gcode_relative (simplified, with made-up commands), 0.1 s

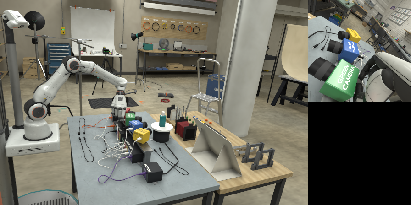R 619 26 154, -2 -6 -100, -30 -95 7, 2, tips 23 50 155, 25 82 157, 9 64 89, -15 61 79, -32 59 72. Base. Camera 190 -1509 836, 38 87 -31, 92 -38 8

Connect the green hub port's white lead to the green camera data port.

G91 G1 X0.0 Y0.0 Z0.0 A0.0 B0.0 C0.0 S0.0
